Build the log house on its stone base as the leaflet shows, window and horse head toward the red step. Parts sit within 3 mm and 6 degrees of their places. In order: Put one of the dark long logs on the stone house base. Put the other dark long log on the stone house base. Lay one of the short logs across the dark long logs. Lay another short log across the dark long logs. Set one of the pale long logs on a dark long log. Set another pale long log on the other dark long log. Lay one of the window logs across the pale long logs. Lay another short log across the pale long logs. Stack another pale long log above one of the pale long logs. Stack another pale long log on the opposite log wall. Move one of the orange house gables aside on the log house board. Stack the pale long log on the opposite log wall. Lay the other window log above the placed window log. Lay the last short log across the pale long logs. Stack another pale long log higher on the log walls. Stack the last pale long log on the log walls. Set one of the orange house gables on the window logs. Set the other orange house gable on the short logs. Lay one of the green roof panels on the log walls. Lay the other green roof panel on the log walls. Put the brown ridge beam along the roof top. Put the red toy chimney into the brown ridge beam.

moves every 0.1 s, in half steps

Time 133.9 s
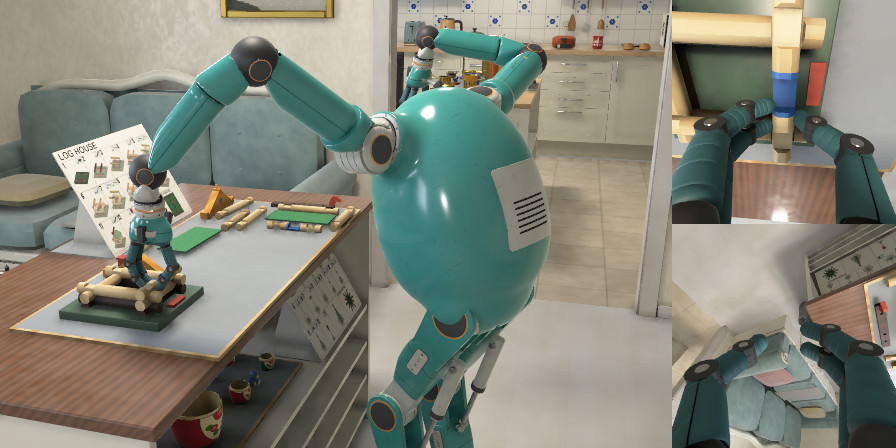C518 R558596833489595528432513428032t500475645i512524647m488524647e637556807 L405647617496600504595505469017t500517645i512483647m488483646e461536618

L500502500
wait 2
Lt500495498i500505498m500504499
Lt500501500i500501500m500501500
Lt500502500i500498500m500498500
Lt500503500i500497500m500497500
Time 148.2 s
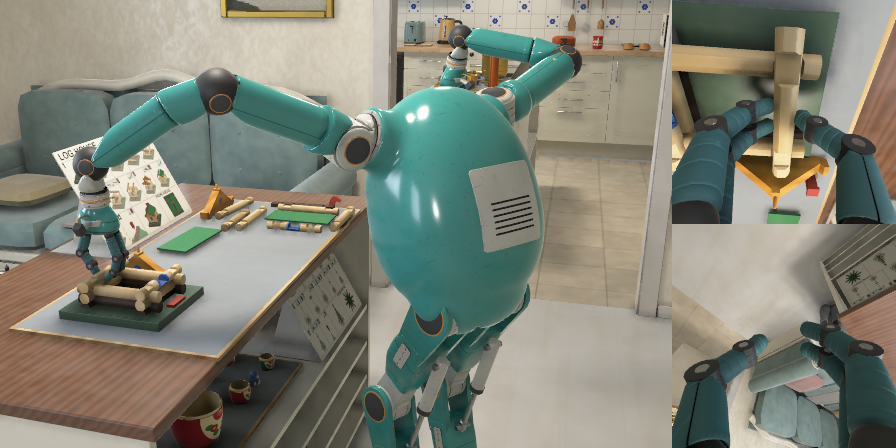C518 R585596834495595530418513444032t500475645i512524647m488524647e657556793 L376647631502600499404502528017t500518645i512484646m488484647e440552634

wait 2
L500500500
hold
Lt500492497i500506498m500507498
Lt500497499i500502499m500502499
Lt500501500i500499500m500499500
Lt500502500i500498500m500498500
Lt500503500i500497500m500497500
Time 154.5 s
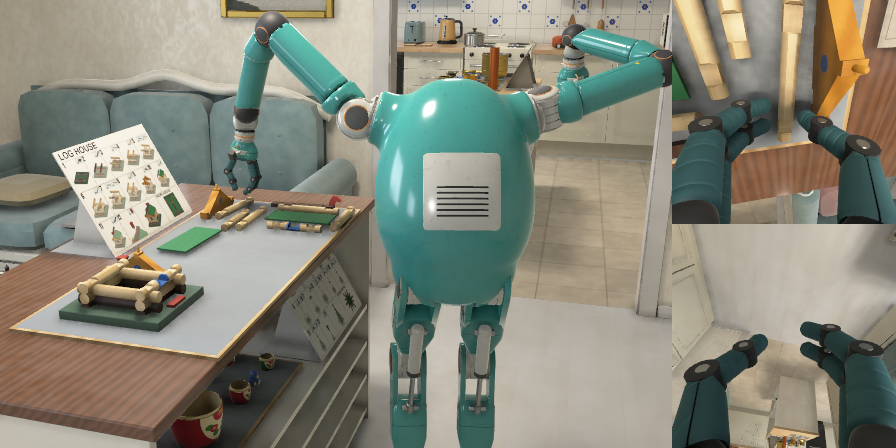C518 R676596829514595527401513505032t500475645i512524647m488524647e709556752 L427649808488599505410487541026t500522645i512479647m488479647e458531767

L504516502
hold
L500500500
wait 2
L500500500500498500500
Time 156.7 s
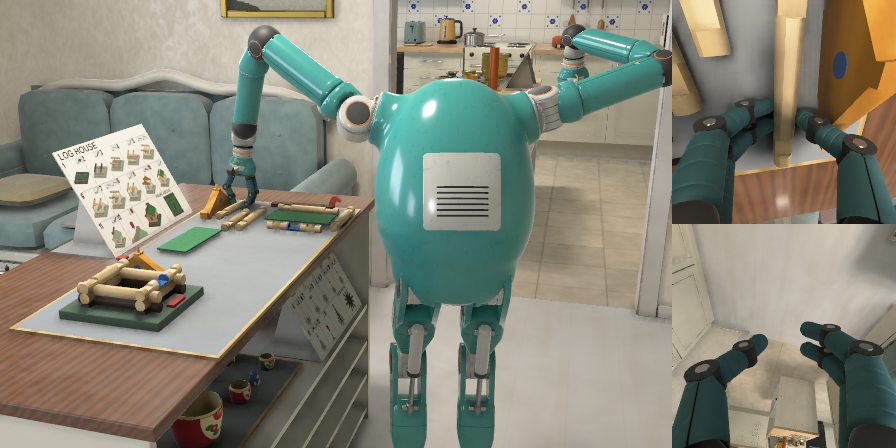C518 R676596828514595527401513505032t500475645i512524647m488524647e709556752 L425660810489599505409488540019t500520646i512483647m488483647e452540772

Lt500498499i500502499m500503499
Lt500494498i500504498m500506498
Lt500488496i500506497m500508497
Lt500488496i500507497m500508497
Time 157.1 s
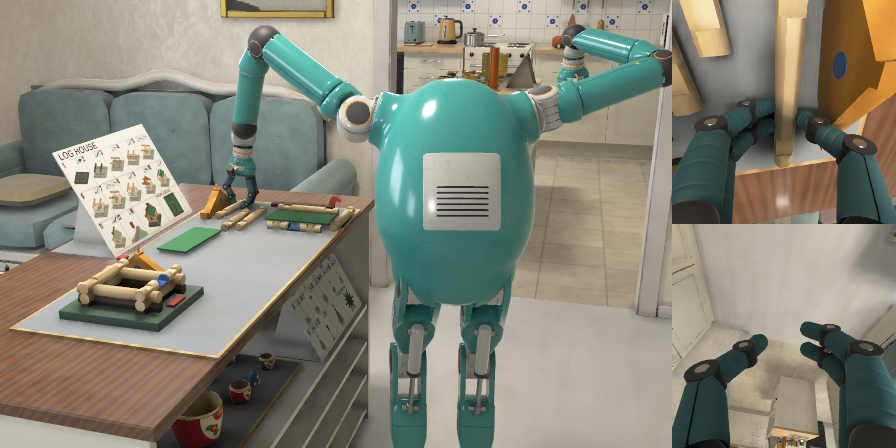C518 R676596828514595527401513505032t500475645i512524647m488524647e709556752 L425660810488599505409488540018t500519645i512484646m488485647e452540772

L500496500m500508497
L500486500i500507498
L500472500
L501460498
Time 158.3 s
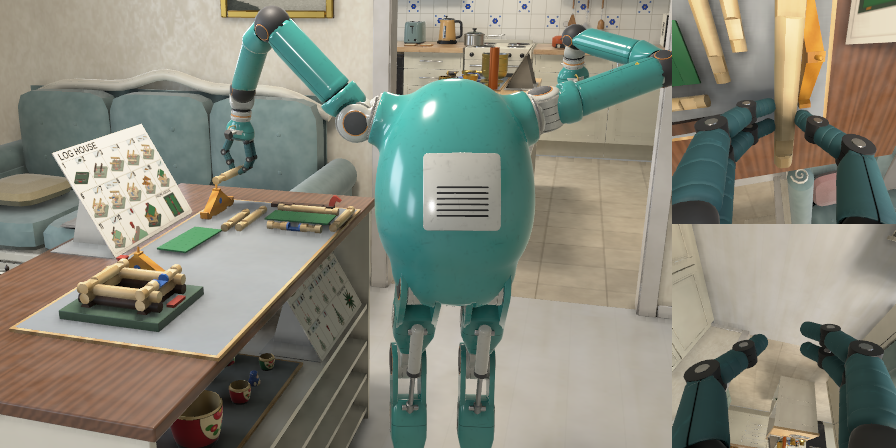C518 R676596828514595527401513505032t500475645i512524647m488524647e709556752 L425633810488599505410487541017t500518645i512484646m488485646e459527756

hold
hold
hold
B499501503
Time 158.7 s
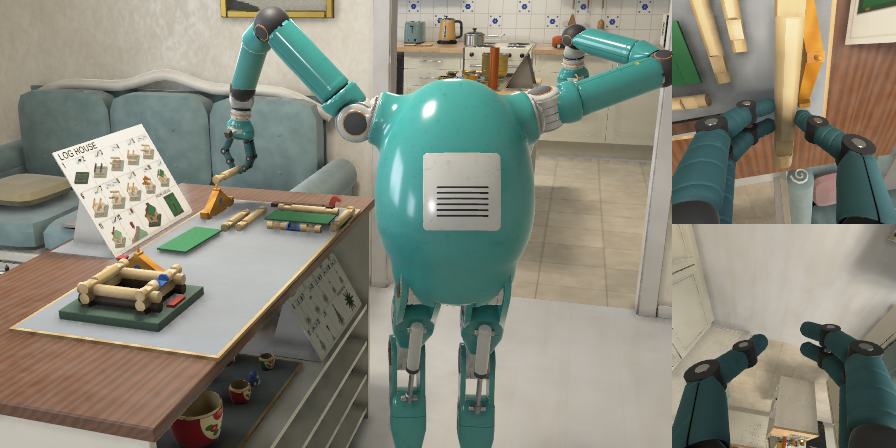C518 R676596829514595527401513505032t500475645i512524647m488524647e709556752 L424632810488599505410487541017t500518645i512484646m488485646e458527756

B498502510
L500500500 B496503520
B494504530
B492506541
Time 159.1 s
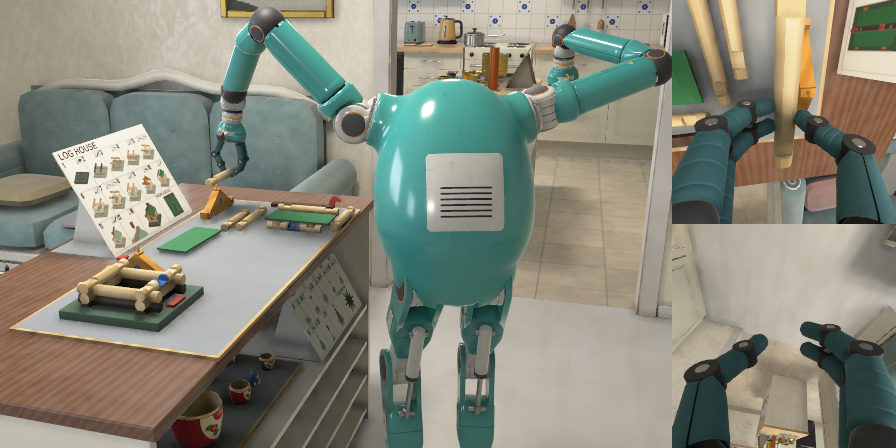C518 R668596834512595528401513498032t500475645i512524647m488524647e706556758 L418632798488599504407487535017t500518645i512484646m488485646e456527748

B490507550
B489508558
B487509565
B486510570
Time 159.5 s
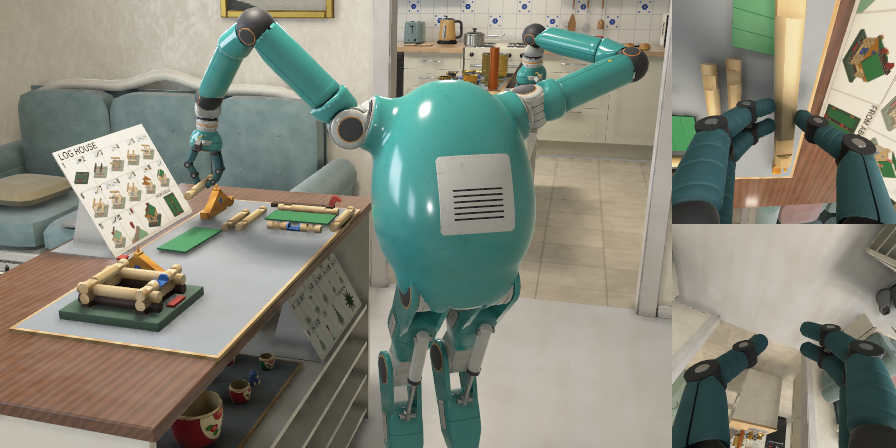C518 R644596844507595530403513480032t500475645i512524647m488524647e696556776 L405632763488599502402487517017t500518645i512484646m488485646e451527723

B485511575
B485511578
B484511579
B484511579
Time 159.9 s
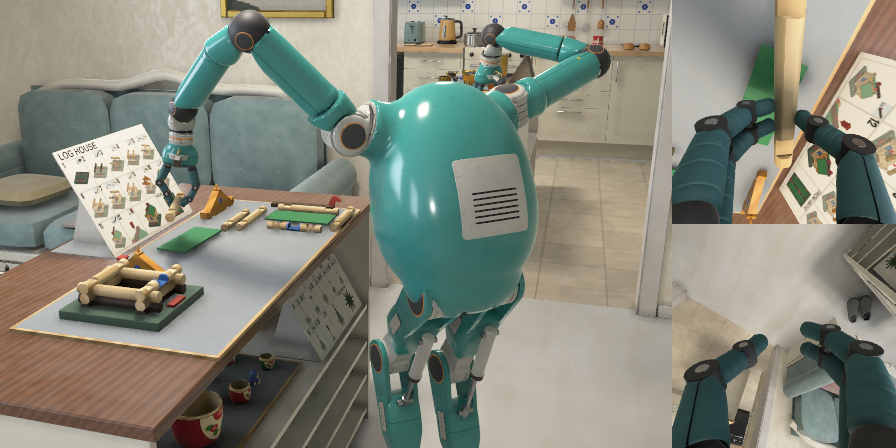C518 R611596851500595530410513458032t500475645i512524647m488524647e678556796 L397632717487599499401487494017t500518645i512484646m488485646e452527689

B484511579
B485510576
B486509571
B488509564
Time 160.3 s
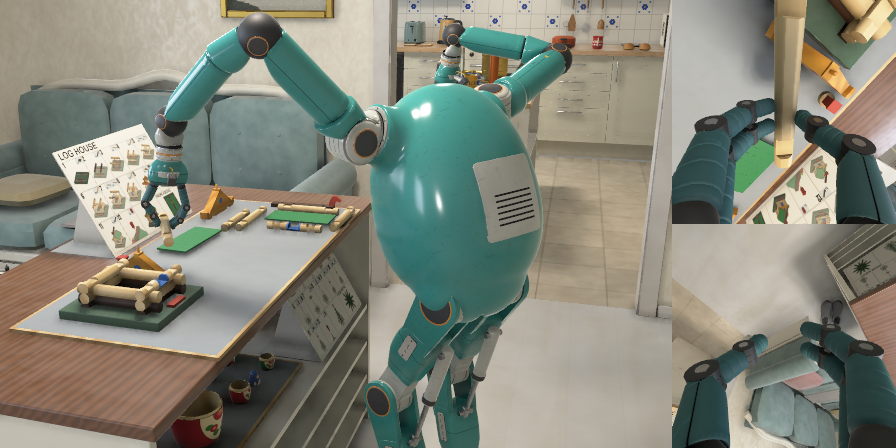C518 R579596850493595530422513439032t500475645i512524647m488524647e656556812 L401632671488599497405487472017t500518645i512484646m488485646e460527656

B489508557
B490507549
B492506541
B494505531
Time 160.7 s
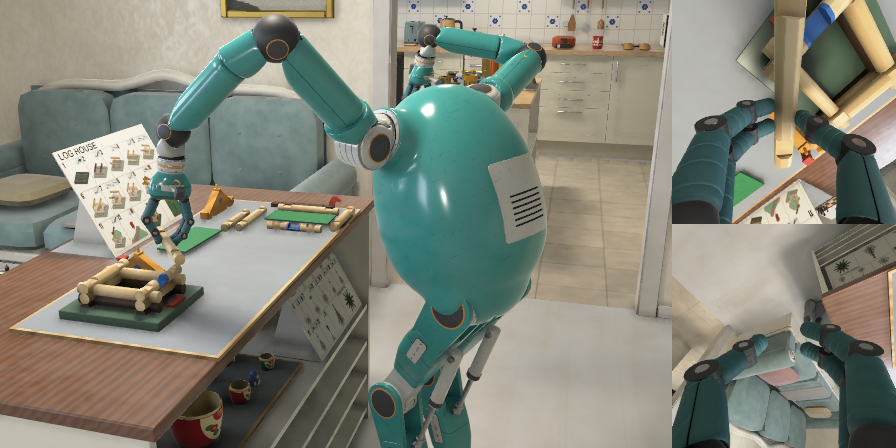C518 R559596845489595529431513428032t500475645i512524647m488524647e639556820 L408632643488599495410487459017t500518645i512484646m488485646e470527635

B496503521
B498501510
hold
hold
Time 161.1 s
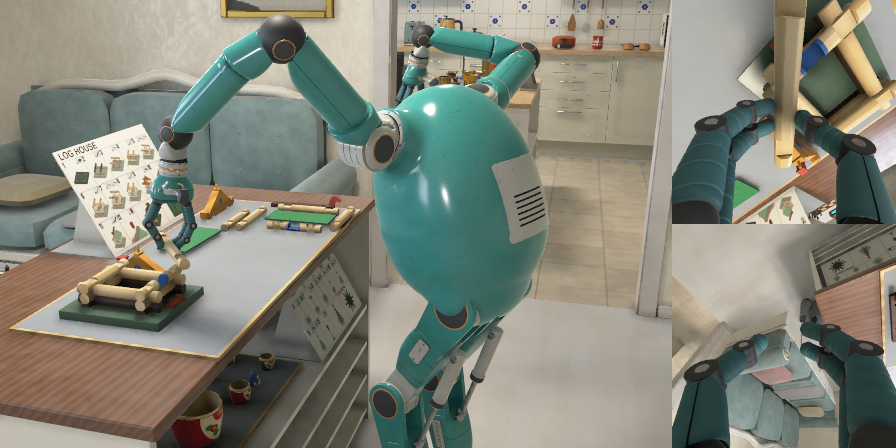C518 R556596844488595528433513427032t500475645i512524647m488524647e635556821 L410632639489599495411487456017t500518645i512484646m488485646e473527630

hold
hold
L498496499500508500500
L498494499499516497500e504508482
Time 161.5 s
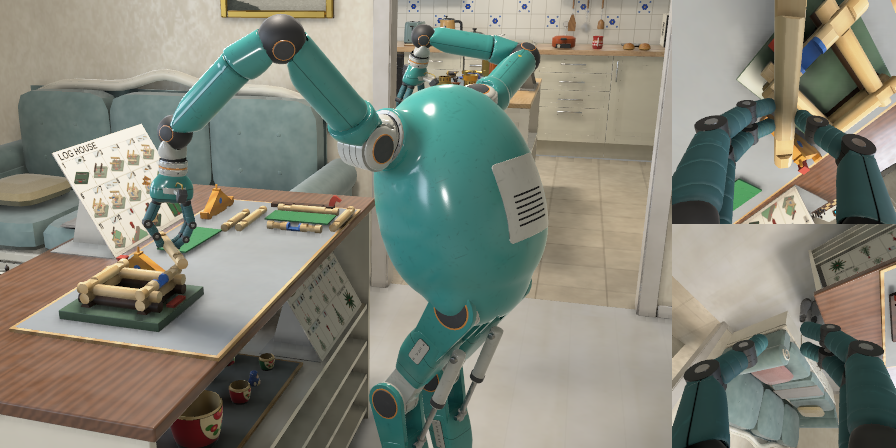C518 R556596844488595528433513427032t500475645i512524647m488524647e635556821 L409632639489599495409487460017t500518645i512484646m488485646e473527630

L498494499499522497500e505514471
L496496498499528497500
L496498498499532497500
L496498500499536497500
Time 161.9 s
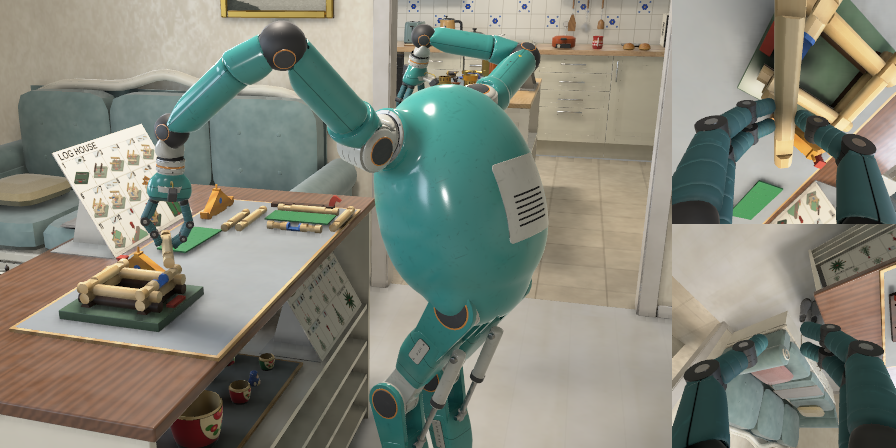C518 R556596844488595528433513427032t500475645i512524647m488524647e635556821 L409631638490599497402490481017t500518645i512484646m488485646e474530625

L496498500499538497500
L494500499499536497500
L495500497499536497500i500508497m500507498
L495500497499538497500
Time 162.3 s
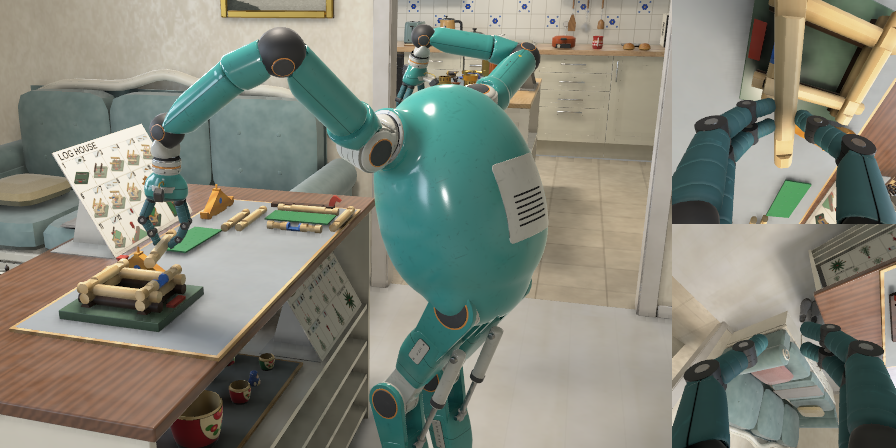C518 R556596844488595528433513427032t500475645i512524647m488524647e635556821 L408631638492600499401492509017t500518645i512484646m488485647e473532622

L496502498500538496500
L496502500499538497500
L496502500499536497500
L496502498501538498500
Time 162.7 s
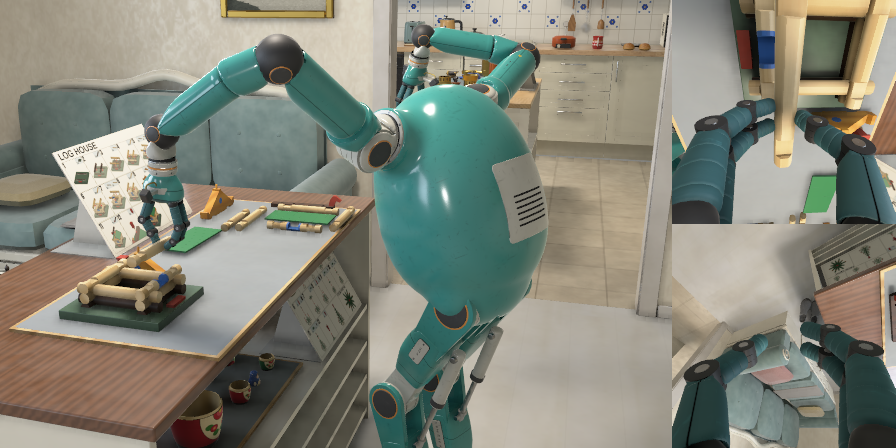C518 R556596844488595528433513427032t500475645i512524647m488524647e635556821 L407632638494600501407495536017t500518645i512484646m488484647e472535619

L495500497501538498500
L494500499501536498500
L496502500501536498500
L496504498500538500500
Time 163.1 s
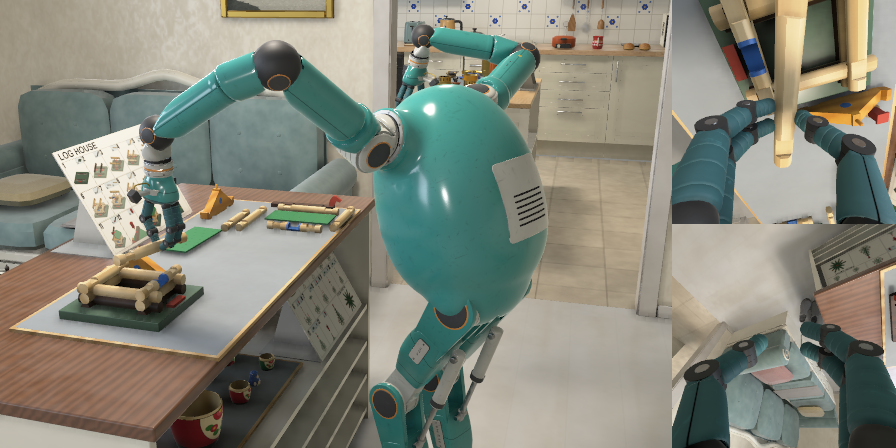C518 R556596844488595528433513427032t500475645i512524647m488524647e635556821 L406632638496600503421495561017t500518645i512484646m488484647e471538617

L495504497500538500500
L495502497503538499500
L496502498503538499500
L496502498502536501500
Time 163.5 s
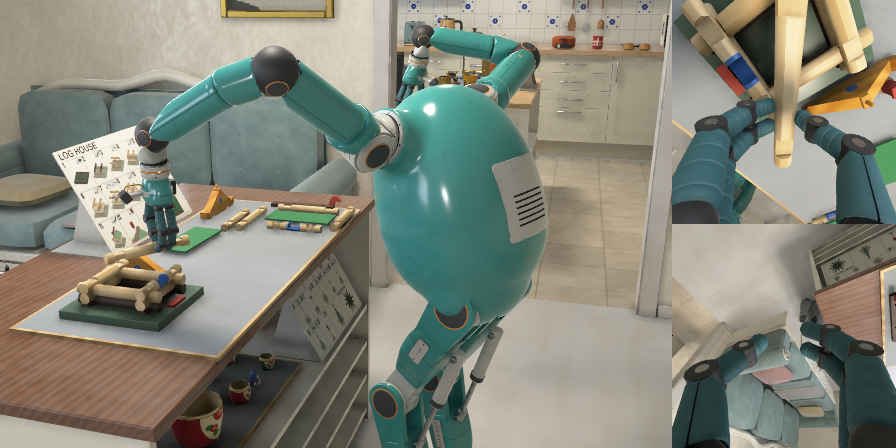C518 R556596844488595528433513427032t500475645i512524647m488524647e635556821 L405633637498600505441495581017t500518645i512484646m488484647e471541616

L496502500502536501500
L494504499502538501500
L494504499502538501500
L496504498502538501500
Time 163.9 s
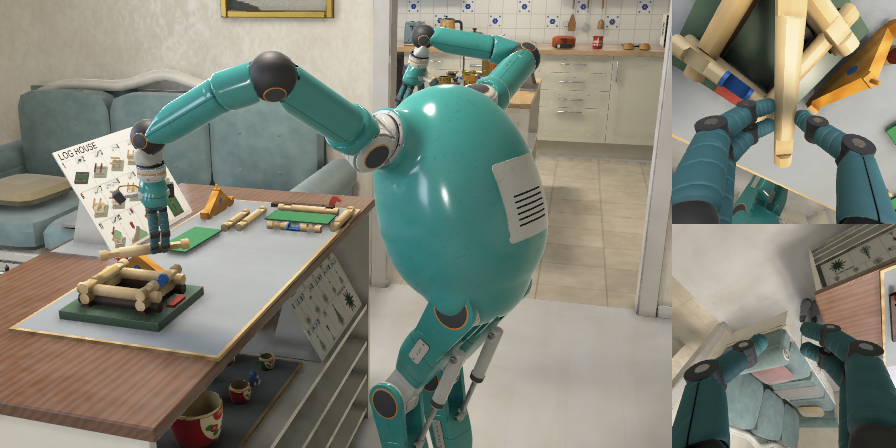C518 R556596844488595528433513427032t500475645i512524647m488524647e635556821 L404633637499600507466493594017t500518645i512484646m488484647e470543615

L496504498503536499500
L495504497503536499500
L494504499502538501500
L496504500504538502500
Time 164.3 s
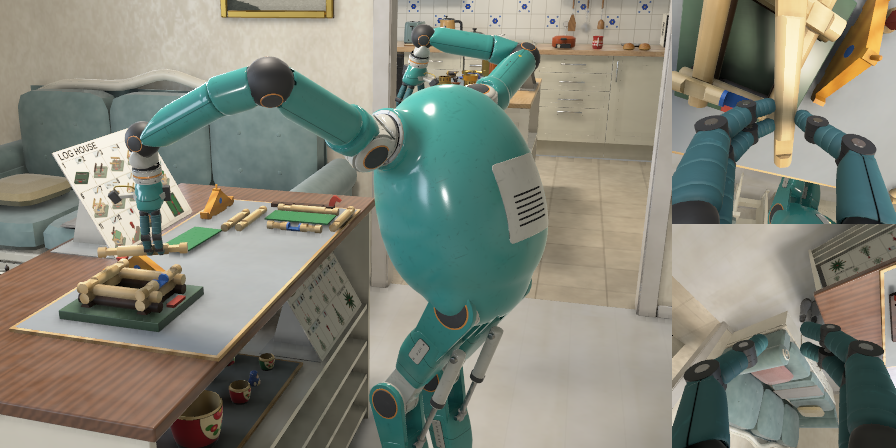C518 R556596844488595528433513427032t500475645i512524647m488524647e635556821 L403634637502600509494491599017t500518645i512484646m488484647e468545614

L496504500504538502500
L496506498504536502500
L495506497504532502500
L496506498504526502500
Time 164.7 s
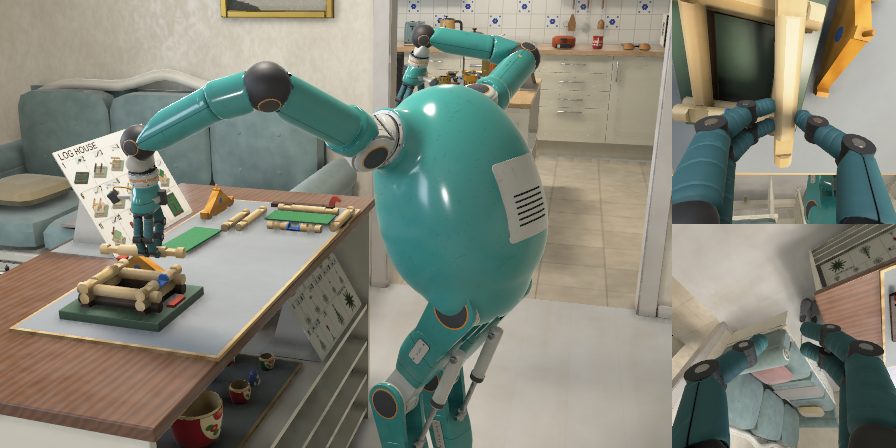C518 R556596844488595528433513427032t500475645i512524647m488524647e635556821 L402635637503599511519488597017t500518645i512484646m488484647e467547614

L498506499502520501500
L498504499500514500500
L500502500500508500500
hold
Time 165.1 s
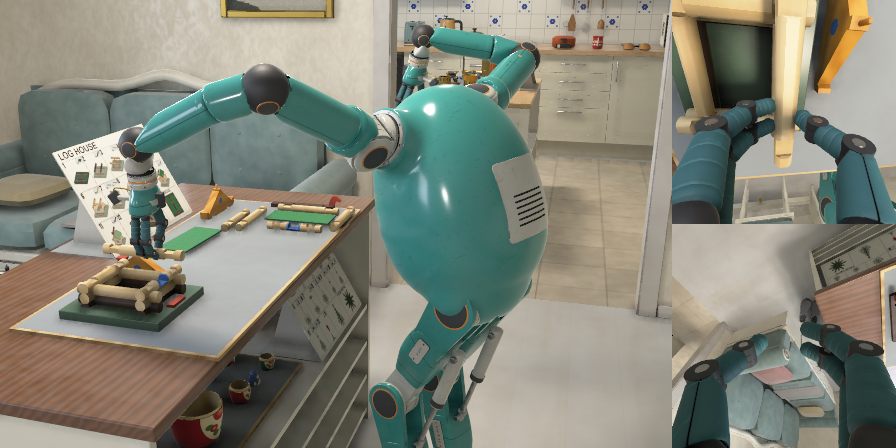C518 R556596844488595528433513427032t500475645i512524647m488524647e635556821 L402636637504599512528488595017t500518645i512484646m488484647e466549614

L500500500
hold
L500502500
L498512499502500501500
L498524499
L497526501
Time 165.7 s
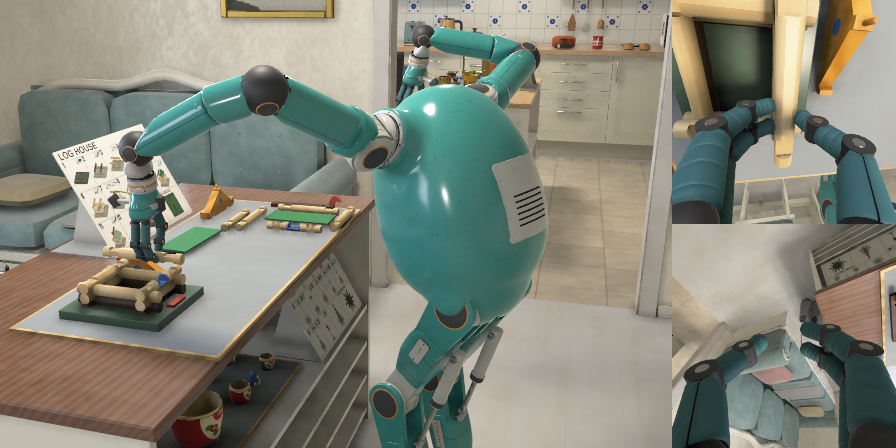C518 R556596844488595528433513427032t500475645i512524647m488524647e635556821 L402639637504599512528487595017t500518645i512484646m488484647e465549614

L497524501t500489495
L500518500500502500500
L500514500
L500510500
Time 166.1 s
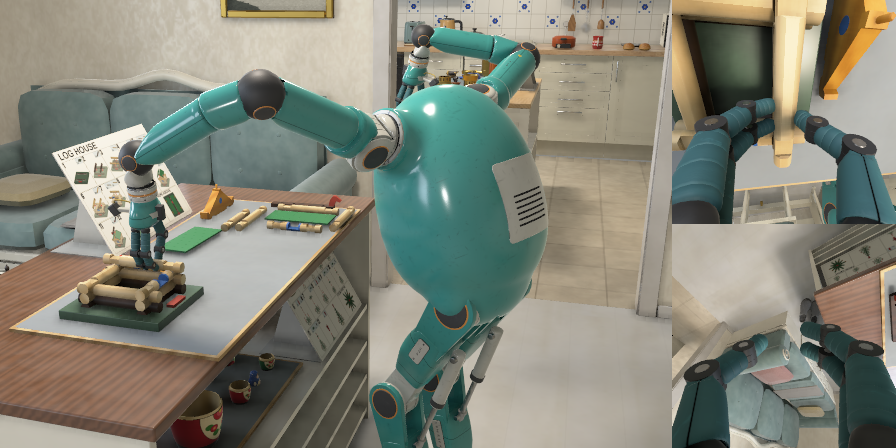C518 R556596844488595528433513427032t500475645i512524647m488524647e635556821 L401643637504599513529487595017t500518645i512484646m488484647e464551614

L500508500
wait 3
Lt500495498i500504499m500504499
Lt500501500i500501500m500501500
Lt500501500i500498500m500498500
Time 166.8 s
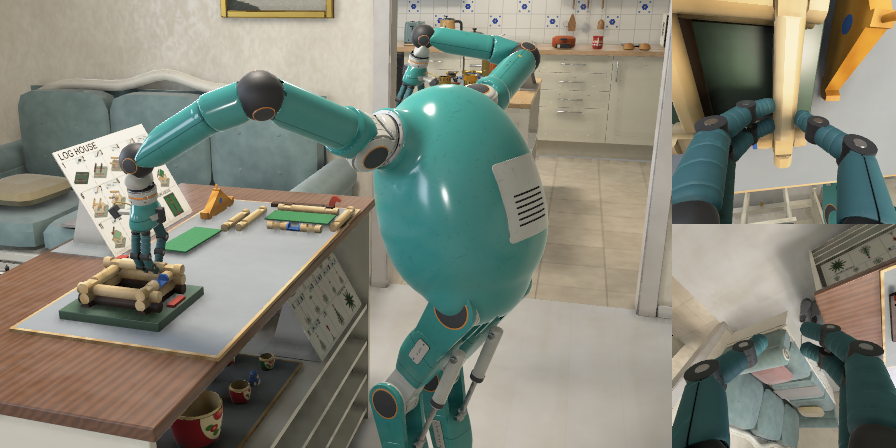C518 R556596844488595528433513427032t500475645i512524647m488524647e635556821 L401644637504599512529487595019t500520645i512484647m488484647e463552614

Lt500502500i500497500m500497500
Lt500503500i500496500m500496500
Lt500503500i500496500m500496500
Li500496500m500495500
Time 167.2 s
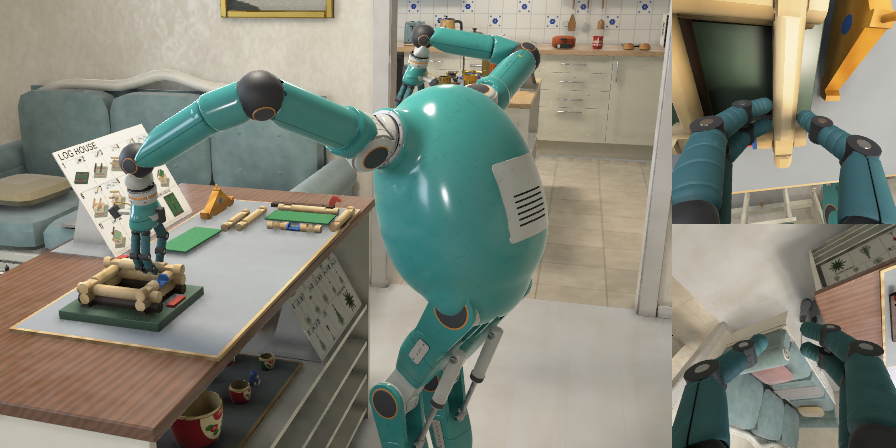C518 R556596844488595528433513427032t500475645i512524647m488524647e635556821 L401644637504599512529487595026t500523645i512480647m488480647e463552614

hold
hold
Li500499500
L500496500t500501501
L500486500
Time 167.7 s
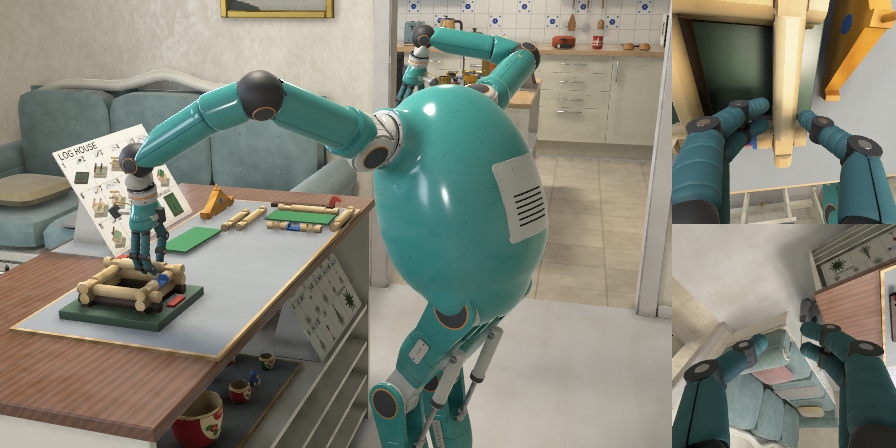C518 R556596844488595528433513427032t500475645i512524647m488524647e635556821 L401644637504599512529487595029t500523645i512477647m488477647e463551614

L500472500
L501454503500498500500
L507448523500492500500
L517456557500482500500
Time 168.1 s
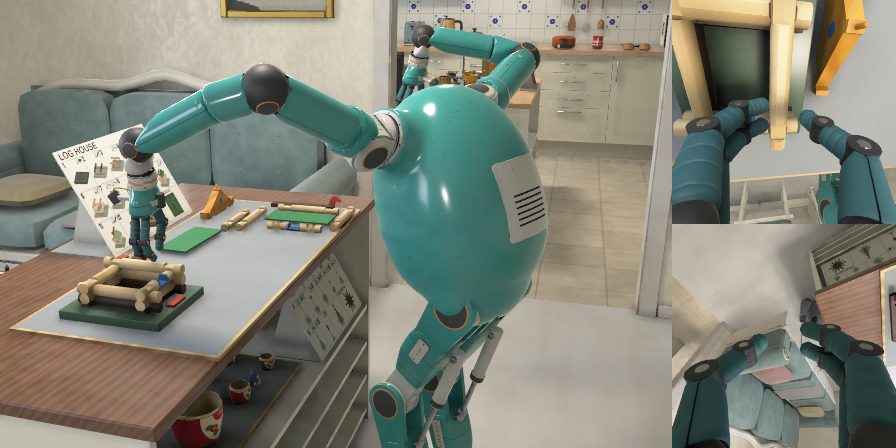C518 R556596844488595528433513427032t500475645i512524647m488524647e635556821 L402635639503599513527487595030t500524646i512477647m488477647e466548614

L524470583500474500500
L529482596498468499500
L529492601497466501500
L529500601499466502500
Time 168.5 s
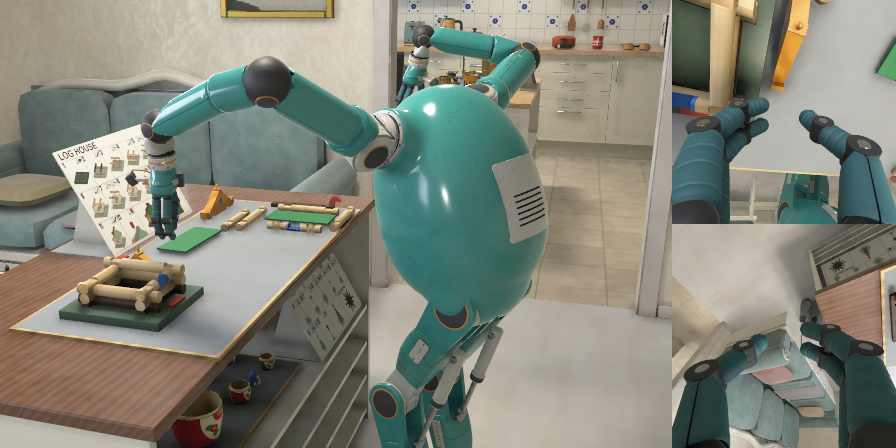C518 R556596844488595528433513427032t500475645i512524647m488524647e635556821 L407631658500599511505489599030t500524646i512477647m488477647e467546615

L531502602502466501500
L531504602500466500500
L529506601500466500500
L529508601502466501500
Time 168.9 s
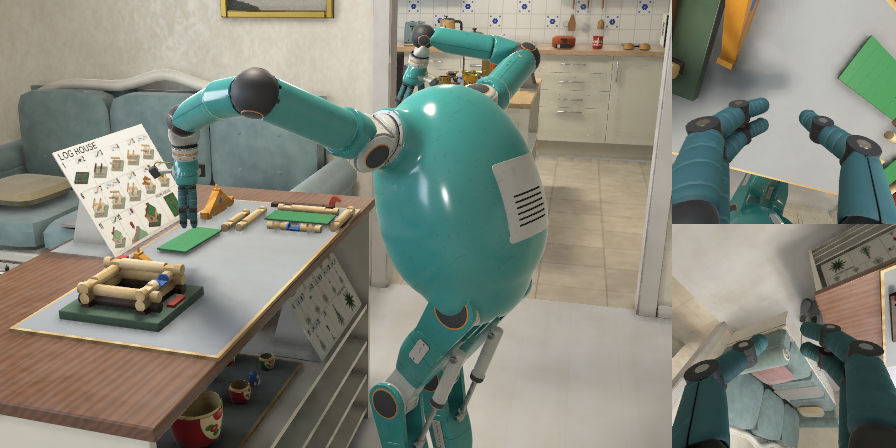C518 R556596844488595528433513427032t500475645i512524647m488524647e635556821 L414632681496599510481489598030t500524646i512477647m488477647e460553617

L529508601502466501500
L529510601502466501500e436598536
L527512600501466503500e437590556
L528512602501466503500
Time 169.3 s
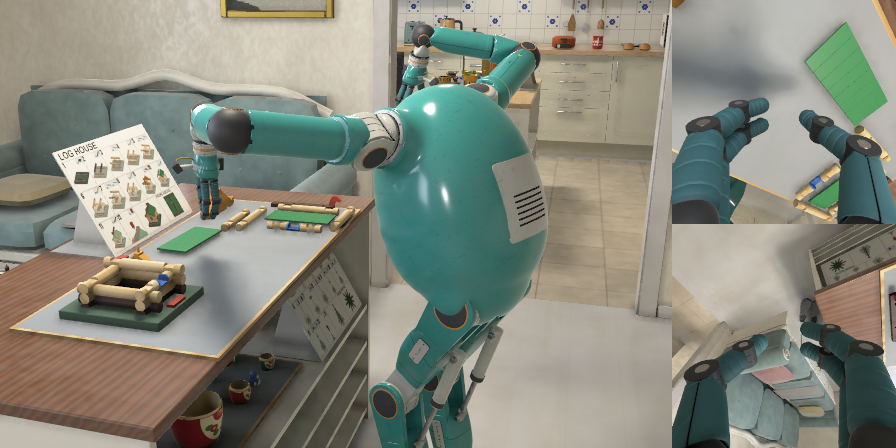C518 R556596844488595528433513427032t500475645i512524647m488524647e635556821 L420634702492599510458487590030t500524646i512477647m488477647e446572625

L530516599502468501500
L529510601504468502500
L530518599504466502500
L529518601504466502500
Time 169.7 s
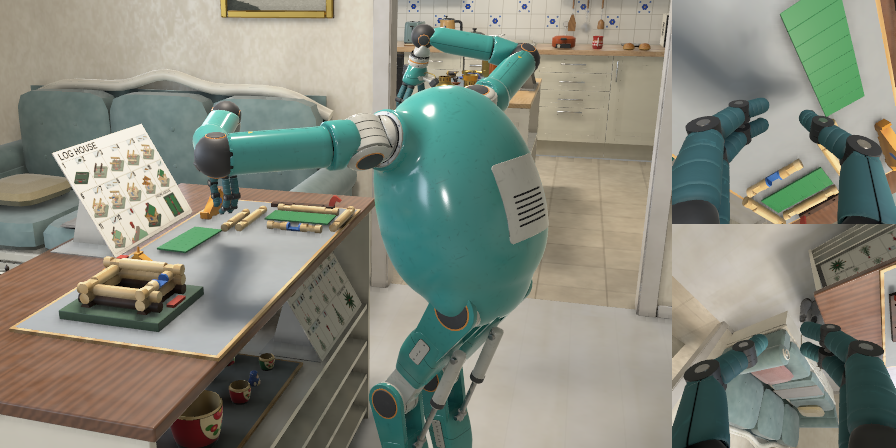C518 R556596844488595528433513427032t500475645i512524647m488524647e635557821 L426637724488599509437485577030t500524646i512477647m488477647e436588645

L529518601504468502500
L530518599503468504500
L530520599503468504500
L530522599505468503500
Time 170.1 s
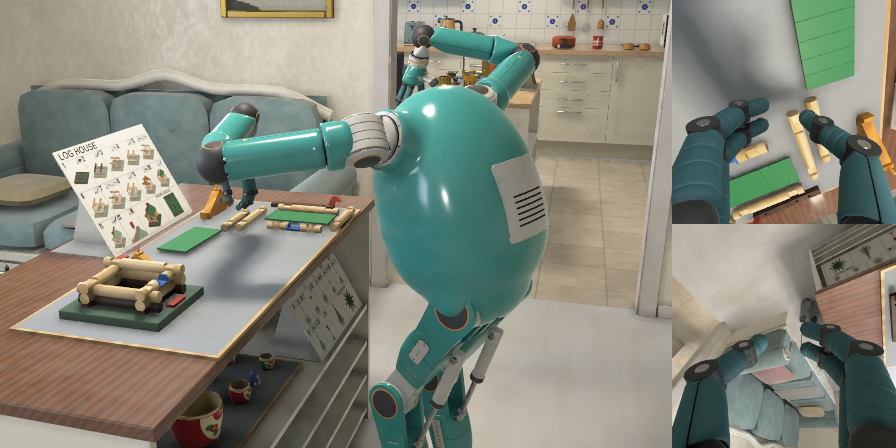C518 R556596844488595528433513427032t500475645i512524647m488524647e635557821 L432641746484598507421483559030t500524646i512477647m488477647e433597669

L529524601505468503500
L528524598505468503500
L526526588505470503500
L523526576505474503500
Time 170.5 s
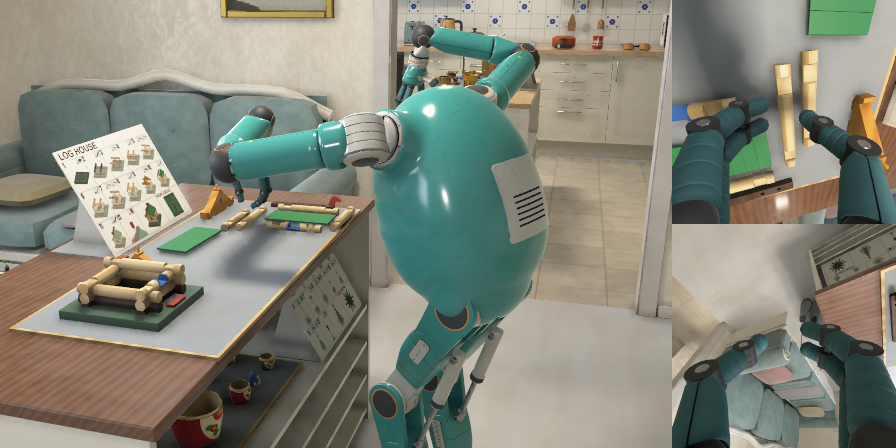C518 R556596844488595528433513427032t500475645i512524647m488524647e635557821 L438647767481598507410480538030t500524646i512477647m488477647e437602690

L518524560504482502500
L511522541504488502500
L506518520
L501508507502498501500
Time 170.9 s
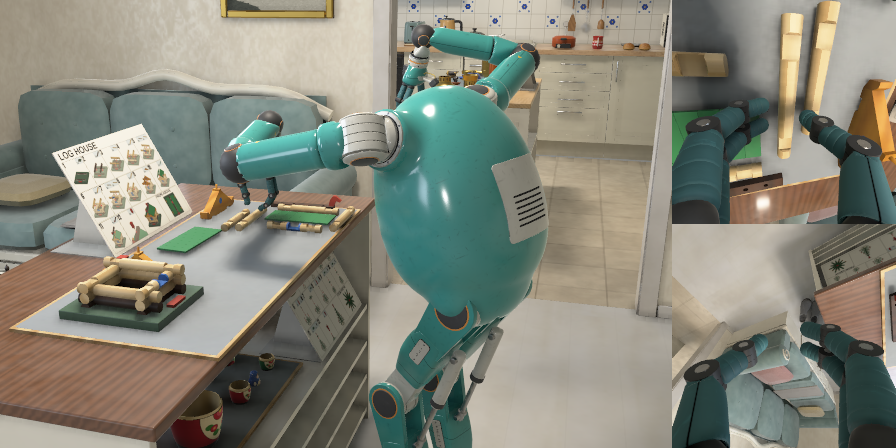C518 R556596844488595528433513427032t500475645i512524647m488524647e635557821 L441651776479597506407478528030t500524646i512477647m488477647e441604700

hold
hold
L502500501500500500500
L497508501t500497499i500501499m500502499
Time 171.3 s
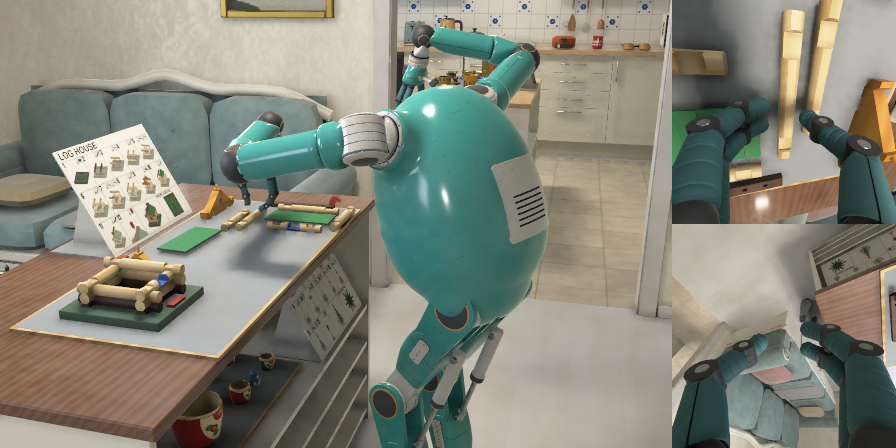C518 R556596844488595528433513427032t500475645i512524647m488524647e635557821 L441652777478597507407477528030t500524646i512477647m488477647e441604700

L491520500t500494498i500504499m500505499
L488526501497500501500t500498500i500501500m500502500
L490524502t500495499i500503500m500504499
L495514502t500501501i500501501m500501501
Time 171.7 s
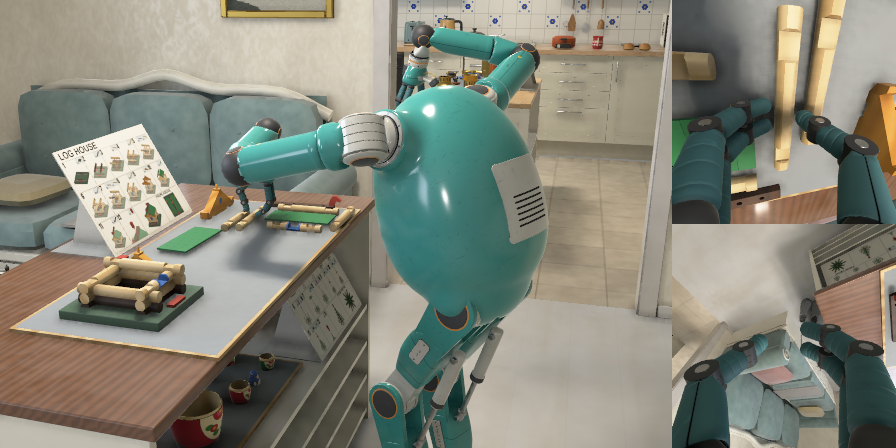C518 R556596844488595528433513427032t500475645i512524647m488524647e635557821 L439656777478597505407477528022t500519645i512480646m488480646e442606700

L498506499t500497499i500502499m500503499
L500502500t500502500i500500501m500499500
Lt500501500m500499500
Lt500502501i500499501
L499502502
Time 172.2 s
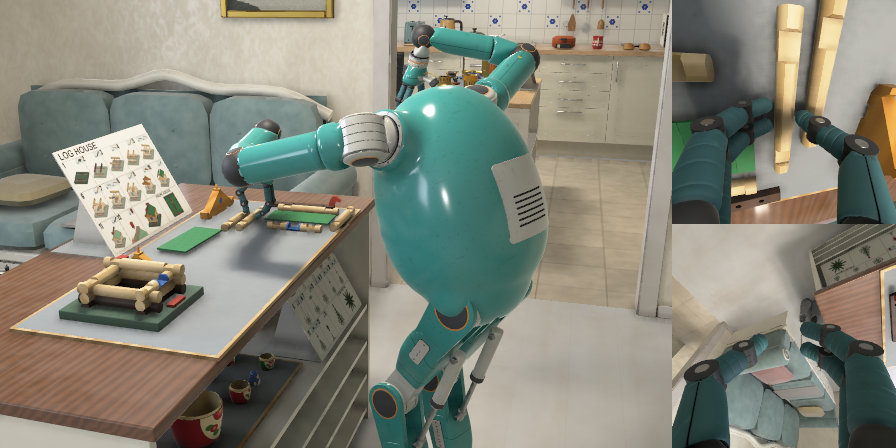C518 R556596844488595528433513427032t500475645i512524647m488524647e635557821 L439657777478597505407477528023t500520645i512480647m488480646e442606700

L497508501
L496512500
L496512500
L497510501
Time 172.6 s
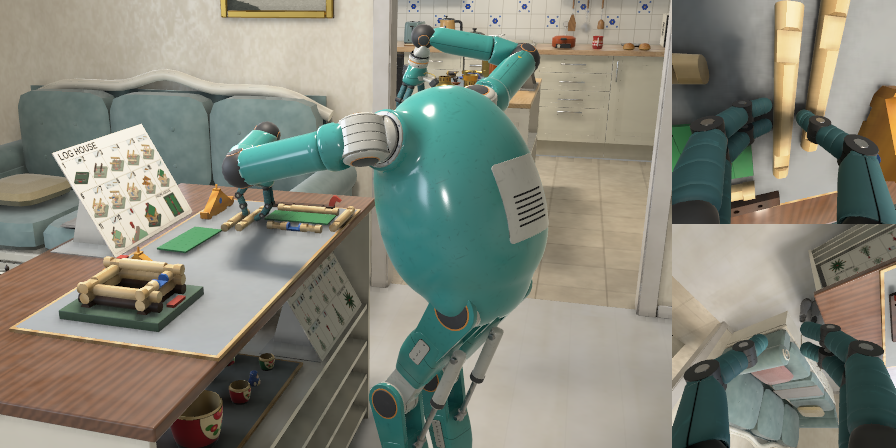C518 R556596844488595528433513427032t500475645i512524647m488524647e635557821 L438659777478597505407477528024t500521646i512480647m488480646e442607700

L497508501
hold
L500502500
hold
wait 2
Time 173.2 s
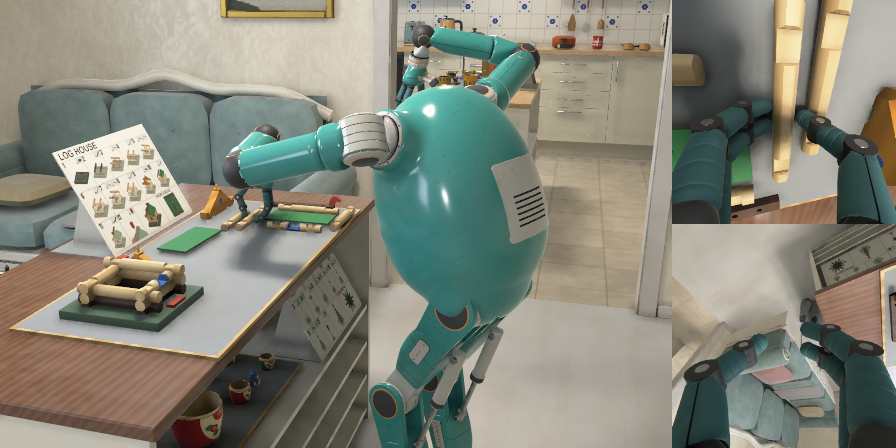C518 R556596844488595528433513427032t500475645i512524647m488524647e635557821 L438660777478597505407477528024t500521646i512480647m488480646e442608700

Lt500495500i500506500m500505500
hold
Lt500495500i500506500
Lt500498499i500502499m500501500
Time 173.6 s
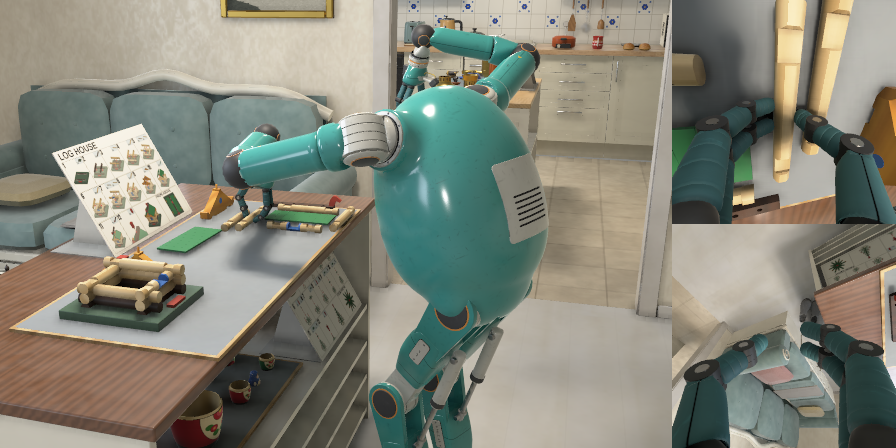C518 R556596844488595528433513427032t500475645i512524647m488524647e635557821 L438660777478597505407477528018t500518646i512483648m488483647e442608700

Lt500494498i500505498m500503499
Lt500490496i500508497m500506498
Lt500488495i500510496m500508497
hold
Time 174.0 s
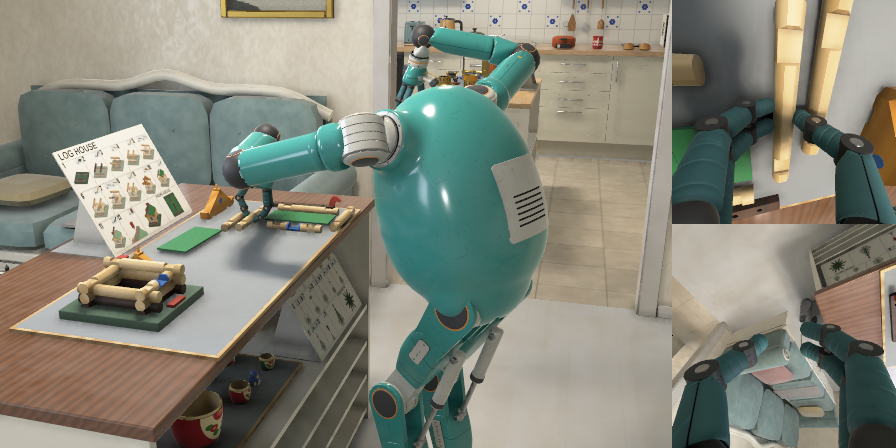C518 R556596844488595528433513427032t500475645i512524647m488524647e635557821 L438660777478597505407477528016t500517645i512484647m488483647e442608700

L500494500i500510496m500509497
L500484500t500489496
L498466499
L499450497
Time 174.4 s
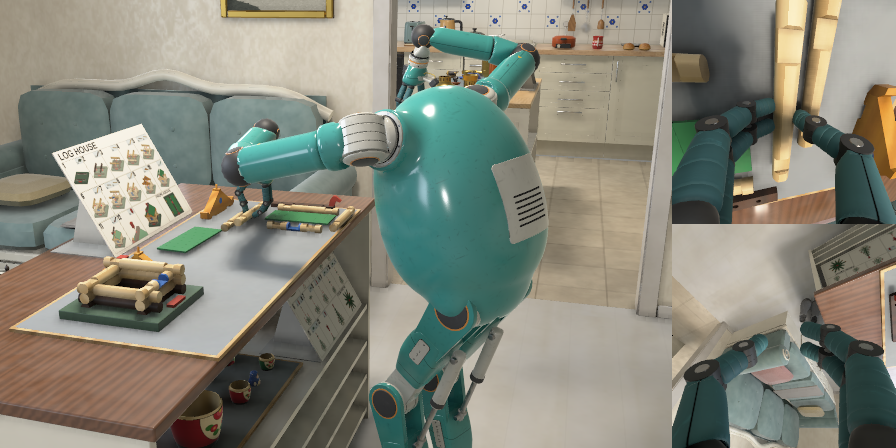C518 R556596844488595528433513427032t500475645i512524647m488524647e635557821 L437655777478597506407477528016t500517645i512484647m488484646e442606700

L493442477500506500500
L483446443498516499500
L473454418497524496500
L470466406497526496500
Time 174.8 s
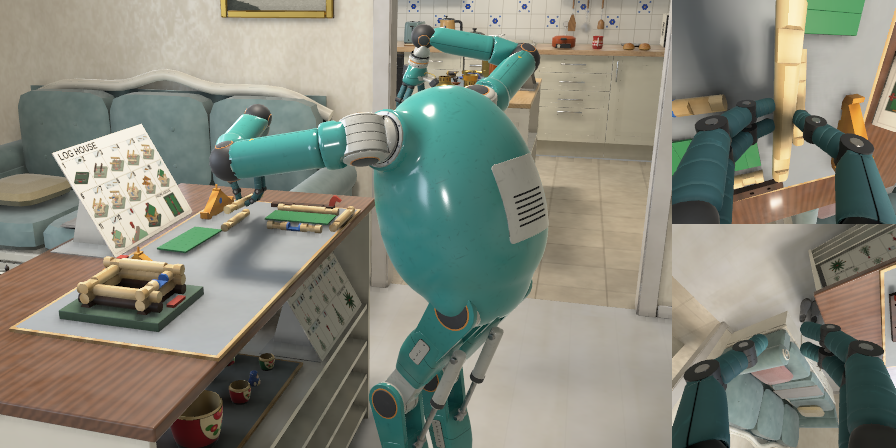C518 R556596844488595528433513427032t500475645i512524647m488524647e635557821 L433644764480598507411479540016t500517645i512484647m488484646e437600689

L470474401497526496500
L468478400497528496500
L469480403497528496500
L468484400496528498500
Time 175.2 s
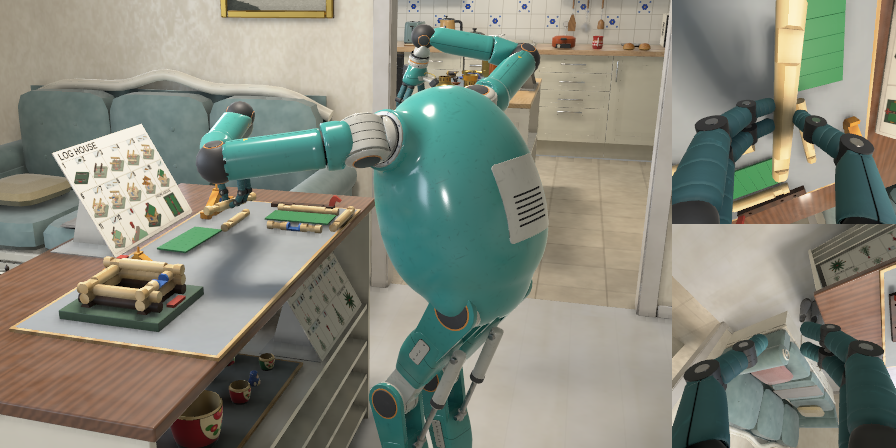C518 R556596844488595528433513427032t500475645i512524647m488524647e635557821 L427639742484598510421481558016t500517645i512484647m488484646e433596666

L466486399496528498500
L468486400497528496500
L468486400499528497500
L468488400499528497500
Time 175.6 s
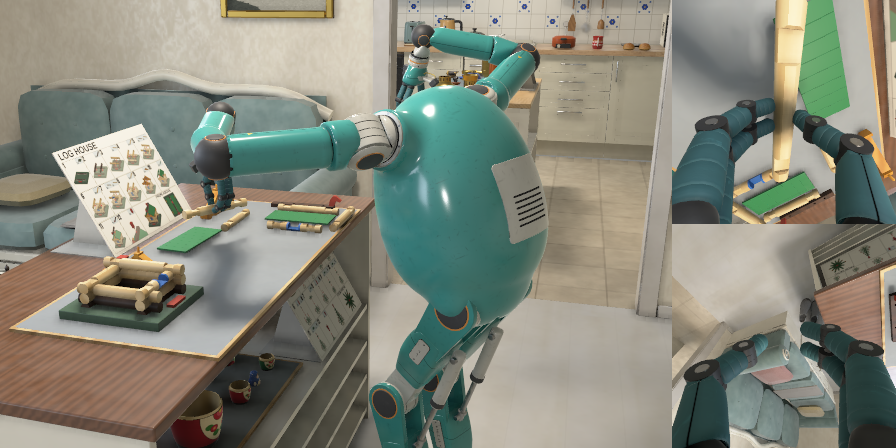C518 R556596844488595528433513427032t500475645i512524647m488524647e635557821 L420637720488599512434483574016t500517645i512484647m488484646e437587643

L468490400499528497500
L468492400499528497500
L467492398500528500500
L468492400500528500500
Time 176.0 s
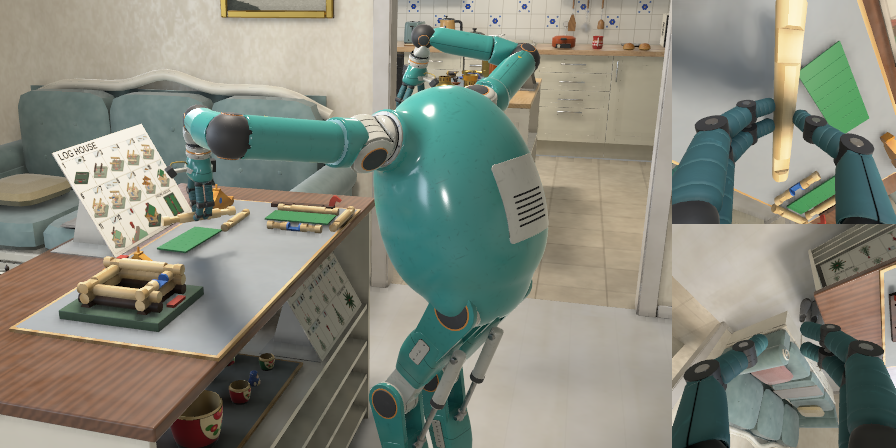C518 R556596844488595528433513427032t500475645i512524647m488524647e635557821 L413635698491599514451484586016t500517645i512484647m488484646e447573624

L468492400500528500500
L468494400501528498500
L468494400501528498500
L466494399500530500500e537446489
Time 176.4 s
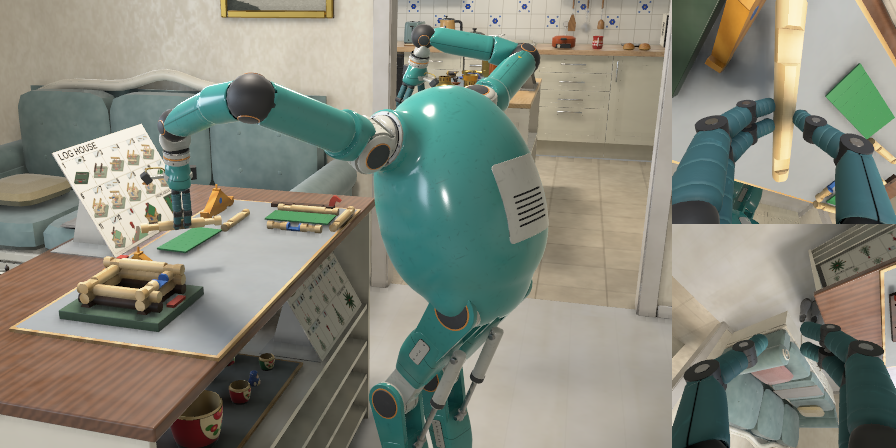C518 R556596844488595528433513427032t500475645i512524647m488524647e635557821 L407633677496599516470484594016t500517645i512484647m488484646e459553618

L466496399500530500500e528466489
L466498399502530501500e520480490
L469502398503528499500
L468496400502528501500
